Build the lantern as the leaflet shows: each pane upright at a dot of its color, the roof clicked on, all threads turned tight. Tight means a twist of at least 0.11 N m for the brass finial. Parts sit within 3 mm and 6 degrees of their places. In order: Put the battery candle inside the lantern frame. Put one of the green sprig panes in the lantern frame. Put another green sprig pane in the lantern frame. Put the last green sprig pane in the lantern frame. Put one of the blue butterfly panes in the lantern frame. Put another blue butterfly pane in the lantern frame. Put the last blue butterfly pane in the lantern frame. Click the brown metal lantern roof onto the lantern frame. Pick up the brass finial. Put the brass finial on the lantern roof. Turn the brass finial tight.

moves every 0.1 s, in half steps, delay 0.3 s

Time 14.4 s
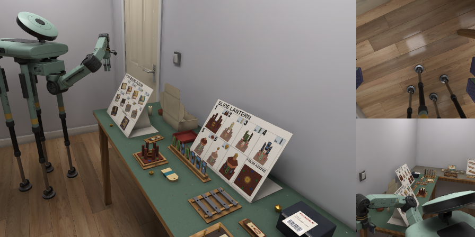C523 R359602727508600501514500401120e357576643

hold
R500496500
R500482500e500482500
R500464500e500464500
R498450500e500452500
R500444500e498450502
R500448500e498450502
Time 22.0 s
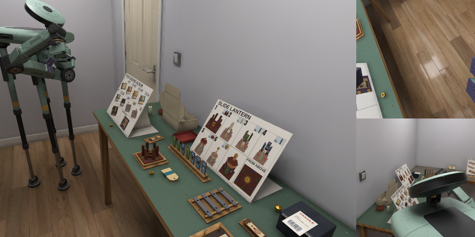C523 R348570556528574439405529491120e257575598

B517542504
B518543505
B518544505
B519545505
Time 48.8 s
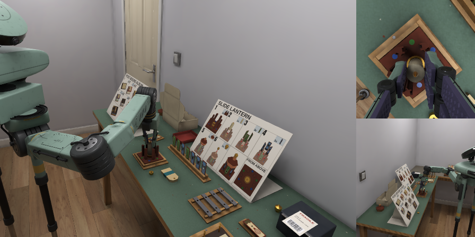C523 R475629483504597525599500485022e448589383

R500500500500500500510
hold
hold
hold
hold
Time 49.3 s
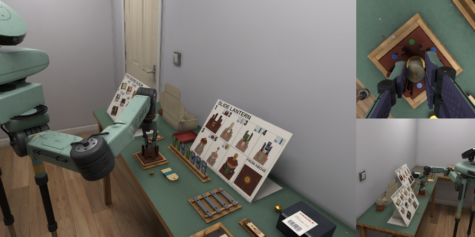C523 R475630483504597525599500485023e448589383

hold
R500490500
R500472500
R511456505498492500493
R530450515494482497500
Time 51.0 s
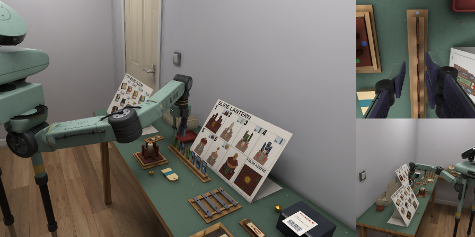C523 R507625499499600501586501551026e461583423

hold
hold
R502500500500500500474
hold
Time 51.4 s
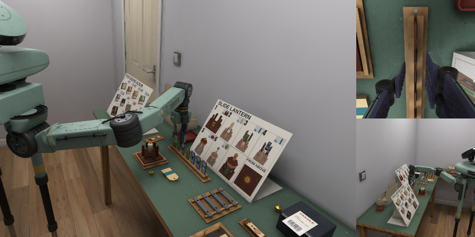C523 R508632499500600500586500552026e462586423

R500500500
hold
hold
hold
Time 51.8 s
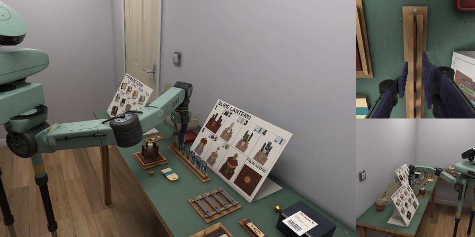C523 R508632499500600500586500552016e462586423

R500490500
R500470500
R500444500
R498422500
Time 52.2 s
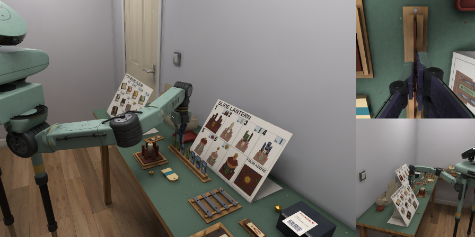C523 R508632499500600500586500552002e462586423

R490412497
R475412489498500498500
R450434479494500499500
R422462466492500497500
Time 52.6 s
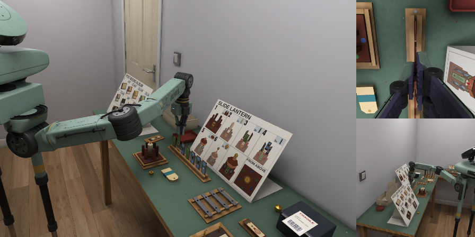C523 R508619499500600500586500552001e461581424

R403490460492500497500
R399500458492500497500
R399500458492500497500
R399500458492500497500
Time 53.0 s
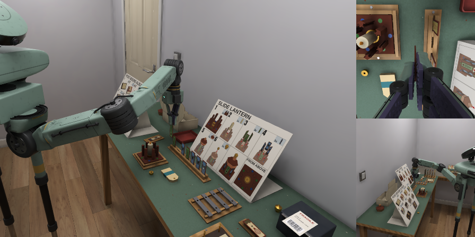C523 R496607493503600496586499552001e457572419

R410506461492500499500
R431516471494500501500
R458526482496500500500
R481532492
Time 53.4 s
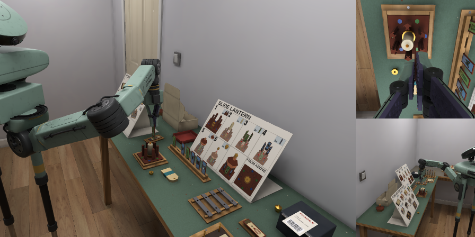C523 R475607485507599491585498552001e453569406

R494528497
R500514500
hold
hold
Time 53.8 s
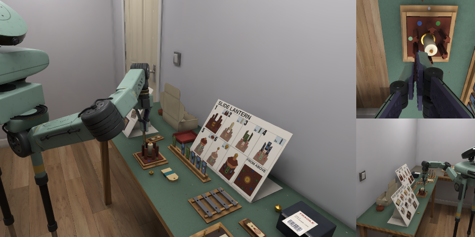C523 R467612481508599489585500552001e451569401

hold
R500504500
R498508500
R498510500
R498508502
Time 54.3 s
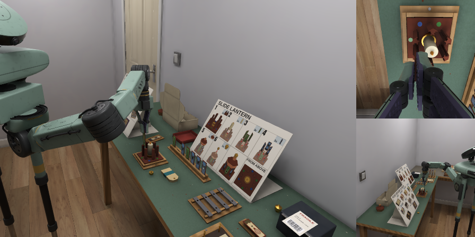C523 R468613481507599489585500552001e451570400

hold
R498502504
hold
R500504500502500502500
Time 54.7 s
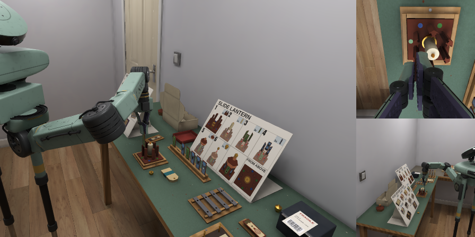C523 R467615482507599489585500552001e451570400

R502506498504500504500
R504508496509500505500
R503508494511500505500
R503508494511500507500
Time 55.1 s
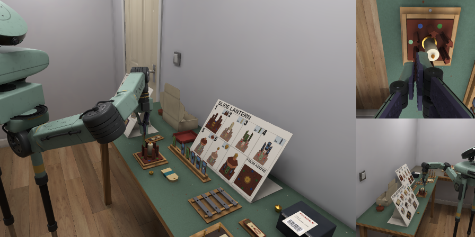C523 R467616482507599489585500552001e452570401

R503508494509500507500
R503508494509500507500
R504510496509500505500
R502510498
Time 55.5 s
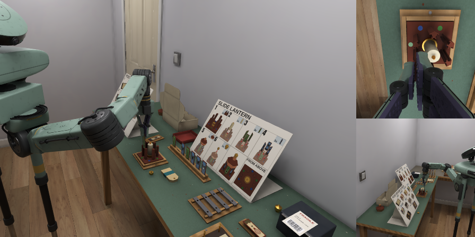C523 R468617480503600495585500552001e451574396

R500512498
R500512500
R500512500
R500510500
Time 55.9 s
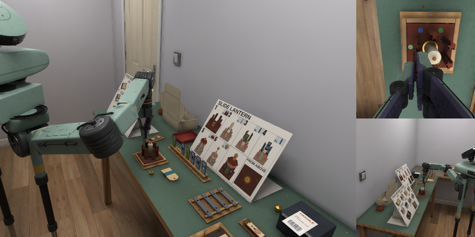C523 R469619480500600500585500552001e451578393

R500512500
R500512500
R500512500
R500512500
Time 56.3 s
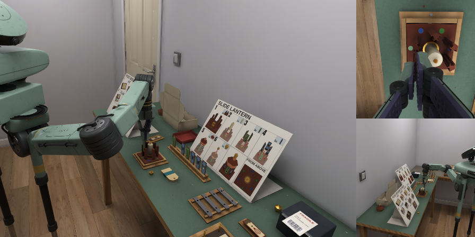C523 R468621479500600500585500552001e451579393

R500512500
R500512500e504514498
R500510500
R500510500
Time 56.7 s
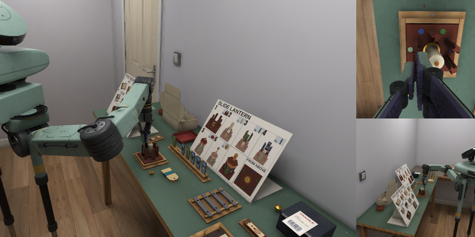C523 R469624479500600500585500552001e452580393

R500512500
R500512500
R500512500
R500512500
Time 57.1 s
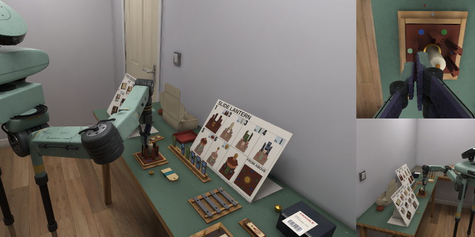C523 R469626479500600500585500552001e452582392

R500508500
hold
hold
R500500500
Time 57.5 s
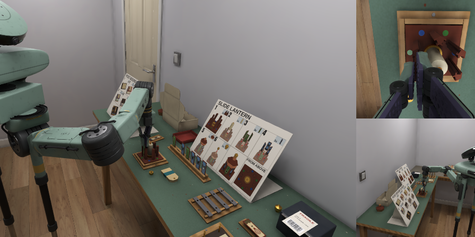C523 R469629479500600500585500552001e452583392

hold
hold
hold
R500500500500500500510
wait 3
R500496500
R500482500
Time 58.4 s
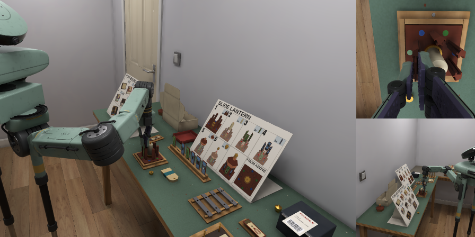C523 R469629479500600500585500552009e452583392

R504468504
R520460516
R537460530
R557474548
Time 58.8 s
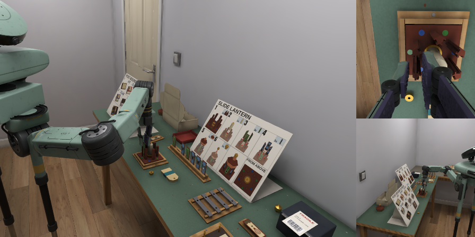C523 R469627479500600500585500552016e452583392

R570492559
R577500565
R579500564
R579500564
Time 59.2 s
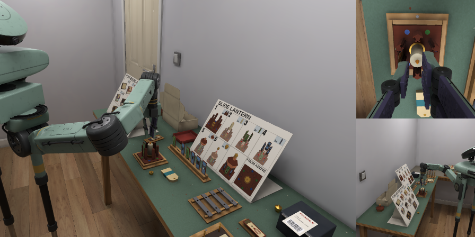C523 R476620485500600500585500552016e455579400

R577504563
R564516552
R548528539
R530542523
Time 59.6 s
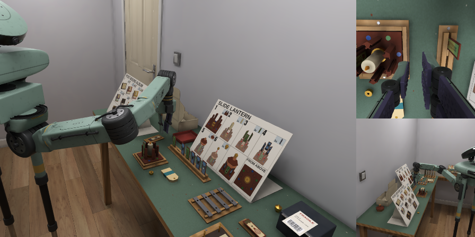C523 R492619499499600499585501552016e459579417

R515548511
R506546503502500498500
R502534502
R500518500
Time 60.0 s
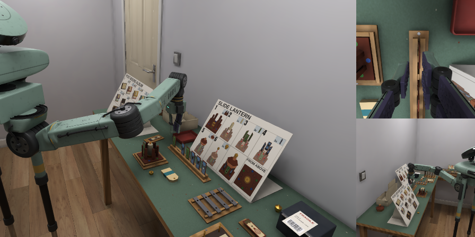C523 R502625507499600499585501552016e461582429

hold
R500500500
hold
R500500500500500500484
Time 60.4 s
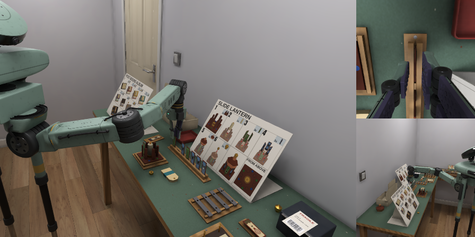C523 R503632508500600500585500552016e462585428

hold
hold
hold
hold
hold
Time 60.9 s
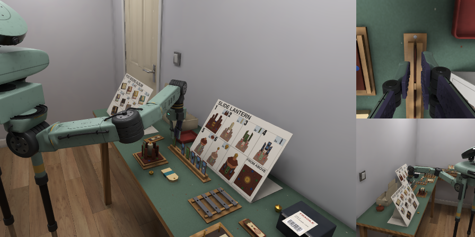C523 R503632508500600500585500552011e462585428

hold
hold
R500496500
R500476500
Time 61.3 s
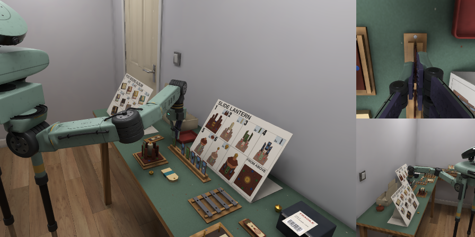C523 R503632508500600500585500552002e462585428

R500452500
R500424500
R496410498500496500500
R483412492500484498500
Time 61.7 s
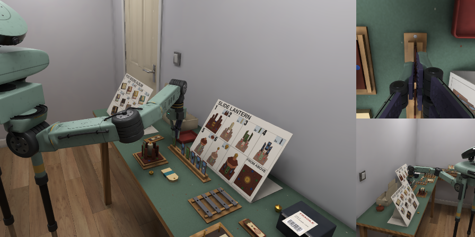C523 R503630508500600500585500552001e462584428

R468428483500470496500
R453456473497452494500
R438482466497438492500
R432496463495432492500
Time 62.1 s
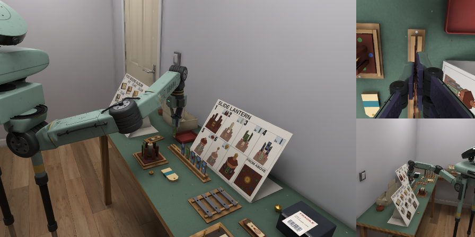C523 R501613507501600500583499556001e460576430

R430498461495432492500
R432500461493432493500
R434504463493432493500
R442512468493442495500e485496453
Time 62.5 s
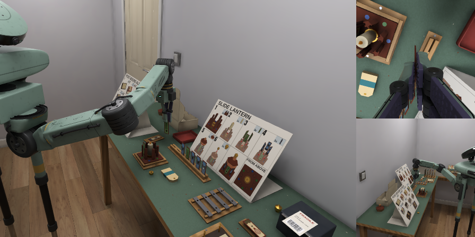C523 R490607500507600500554496584001e458573419

R453520475494454497500e484492459
R472530485496472498500e491500475
R489532495
hold
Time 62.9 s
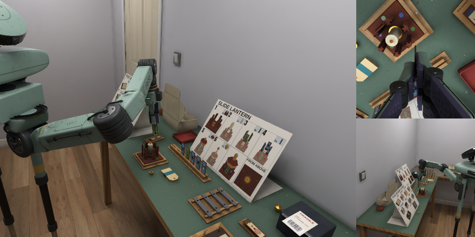C523 R476608493513599501510498599001e455574407

R500508500
hold
hold
hold
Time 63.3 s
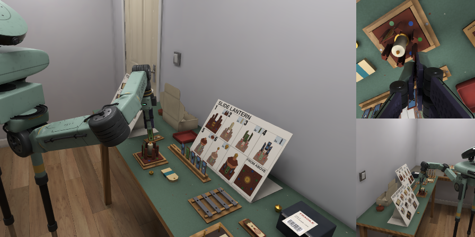C523 R473613491514599501498500600001e454574403

R500504500
R500508500
R498510500
R496506498
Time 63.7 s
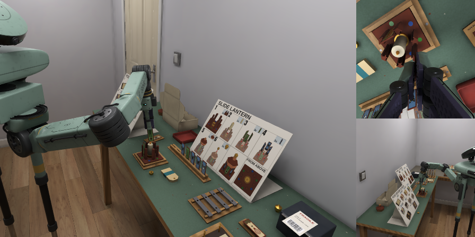C523 R473614491514599501498500600001e454575403

R496502498
R496500500
R500504500500498504500
R502506502499498506500
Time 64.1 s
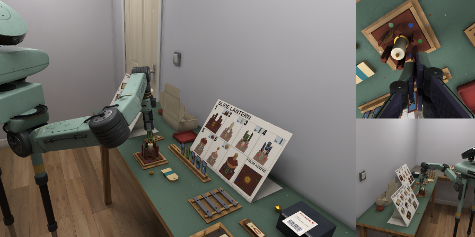C523 R472615491514599501498500600001e454575403

R504508500499500510500
R506508501499500512500
R508508499501500512500
R506508501501500512500
